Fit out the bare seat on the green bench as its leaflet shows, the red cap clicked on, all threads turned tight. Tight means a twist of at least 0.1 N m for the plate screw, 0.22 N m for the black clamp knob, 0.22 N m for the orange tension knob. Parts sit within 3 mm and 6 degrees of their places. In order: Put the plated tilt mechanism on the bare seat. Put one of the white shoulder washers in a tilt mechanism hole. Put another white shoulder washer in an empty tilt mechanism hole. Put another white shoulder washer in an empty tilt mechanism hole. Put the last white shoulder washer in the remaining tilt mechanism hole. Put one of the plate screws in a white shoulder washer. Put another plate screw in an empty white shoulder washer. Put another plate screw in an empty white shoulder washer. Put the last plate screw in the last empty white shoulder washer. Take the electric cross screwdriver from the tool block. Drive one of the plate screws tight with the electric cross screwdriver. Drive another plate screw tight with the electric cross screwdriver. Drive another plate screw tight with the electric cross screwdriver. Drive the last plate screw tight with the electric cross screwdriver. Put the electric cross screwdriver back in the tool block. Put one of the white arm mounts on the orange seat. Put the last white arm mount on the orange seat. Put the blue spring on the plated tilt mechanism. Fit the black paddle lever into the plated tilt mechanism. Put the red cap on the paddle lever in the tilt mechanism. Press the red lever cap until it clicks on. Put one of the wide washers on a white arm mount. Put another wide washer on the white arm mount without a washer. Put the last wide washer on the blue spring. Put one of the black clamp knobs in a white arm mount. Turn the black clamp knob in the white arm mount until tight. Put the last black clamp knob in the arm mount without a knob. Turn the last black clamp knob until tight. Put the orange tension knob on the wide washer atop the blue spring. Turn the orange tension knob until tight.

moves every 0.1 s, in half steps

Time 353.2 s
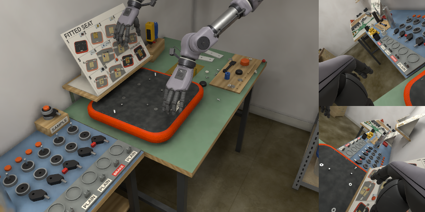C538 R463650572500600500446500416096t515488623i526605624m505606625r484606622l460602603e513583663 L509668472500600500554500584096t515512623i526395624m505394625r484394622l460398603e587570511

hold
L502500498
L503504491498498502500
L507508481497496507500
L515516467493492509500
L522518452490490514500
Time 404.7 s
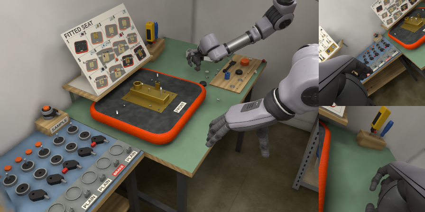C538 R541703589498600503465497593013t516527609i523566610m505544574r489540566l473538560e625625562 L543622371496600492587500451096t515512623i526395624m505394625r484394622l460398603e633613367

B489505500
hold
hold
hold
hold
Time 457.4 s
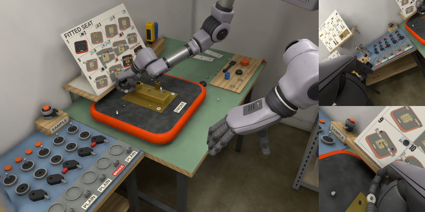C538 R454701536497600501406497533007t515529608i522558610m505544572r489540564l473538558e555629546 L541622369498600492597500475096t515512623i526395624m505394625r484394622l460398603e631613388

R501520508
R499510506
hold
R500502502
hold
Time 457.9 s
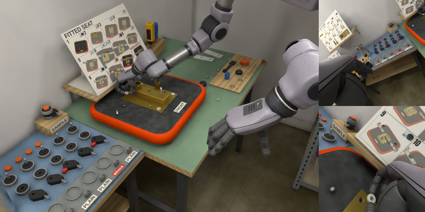C538 R454704537497600500405497532007t515529608i522558610m505544572r489540564l473538558e554629547 L541622369498600492597500475096t515512623i526395624m505394625r484394622l460398603e631613388

hold
hold
R497512492
R493524485
R494522487
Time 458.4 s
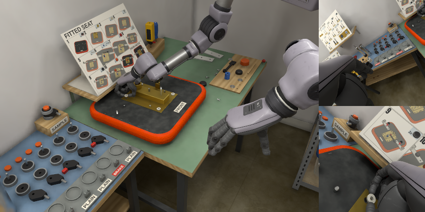C538 R454707535497600500405497532007t515529608i522558610m505544572r489540564l473538558e552629545 L541622369498600491597500475096t515512623i526395624m505394625r484394622l460398603e631613388

R497516494
R502510500
hold
hold
hold
R500500500
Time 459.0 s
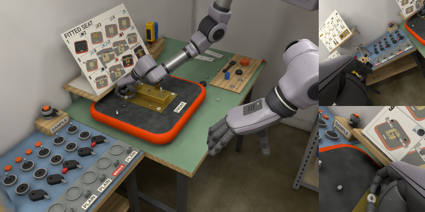C538 R453709535497600500405497532007t515529608i522559610m505544572r489540564l473538558e551629544 L541622369498600492597500475096t515512623i526395624m505394625r484394622l460398603e631613388

R500498500
hold
R502500500
hold
R500502500
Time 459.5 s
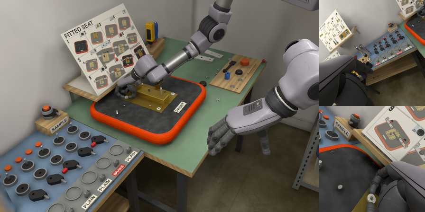C538 R454709535497600500405497532007t515529608i522559610m505544572r489540564l473538558e551629544 L541622369498600492597500475096t515512623i526395624m505394625r484394622l460398603e631613388

hold
hold
hold
hold
Rt500499500i500499500
Ri500501500
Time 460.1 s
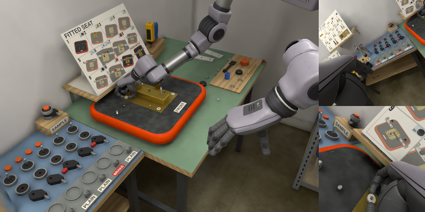C538 R454709535497600500405497532008t515528608i522558610m505544572r489540564l473538558e551629544 L541622369498600492597500475096t515512623i526395624m505394625r484394622l460398603e631613388

hold
Rt500499500i500502500
Rt500498500i500502500
Rt500494501i500505500
Rt500495500
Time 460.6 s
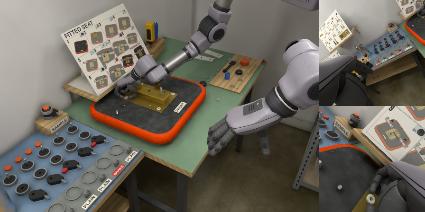C538 R454709535497600500405497532013t515525608i522563610m505544572r489540564l473538558e551629544 L541622369498600492597500475096t515512623i526395624m505394625r484394622l460398603e631613388

Rt500496500
Rt500498500
hold
Rt500502501i500502500m500500502r500500502l500500501
Rt500501500i500501499
Rm500500501r500500501
Rm500500499r500500499l500500499
R500488500
R500466500
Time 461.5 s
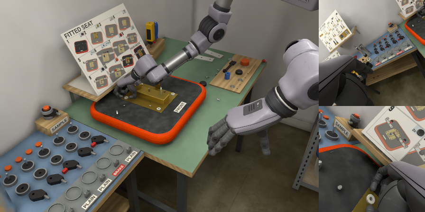C538 R454708535497600500405497532016t515524608i523565609m505544573r489540565l473538558e552629544 L541622369498600492597500475096t515512623i526395624m505394625r484394622l460398603e631613388

R504442501r500500499
R511416502502498502500
R535416504502494500500
R568432508504488499500
R593454512506486499500t500501501i500501501m500500502r500500502l500500502
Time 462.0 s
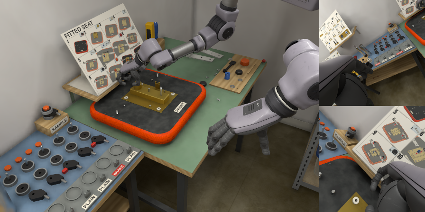C538 R461689536496600502404496527016t515523608i523565609m505543572r489540564l473538558e564630552 L541622369498600492597500475096t515512623i526395624m505394625r484394622l460398603e631613388

R608472514506484499500
R610486513506482499500t500501500i500499500m500500501r500500501l500500501
R612494513506482499500t500502500i500500499r500500501
R614502513506482501500t500503500i500500499
R610508513504482501500t500502500i500501500
